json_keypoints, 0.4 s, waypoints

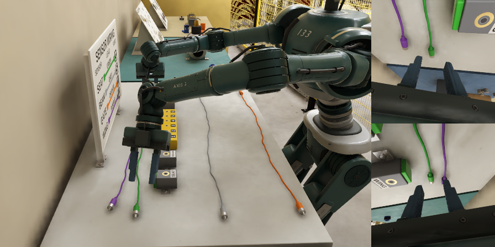R 599 -312 68, 8 -56 -82, 99 11 2, 35. L 582 351 70, 13 55 -83, -97 24 0, 40. Base. Camera 503 1040 568, -4 -89 -45, -100 4 0
{"right": {"points": [590.4, -244.7, 166.9, 572.0, -315.0, 67.5, 626.9, -309.1, 68.5]}, "left": {"points": [565.6, 285.8, 169.3, 552.5, 358.6, 70.2, 610.7, 344.2, 70.0]}, "base": [0.0, 0.0, 0.000]}

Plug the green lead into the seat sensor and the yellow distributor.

{"right": {"points": [589.4, -279.1, 119.9, 572.9, -360.3, 29.2, 624.9, -355.5, 30.5]}, "left": {"points": [575.8, 313.4, 119.4, 567.3, 396.6, 29.0, 620.8, 383.8, 29.0]}}
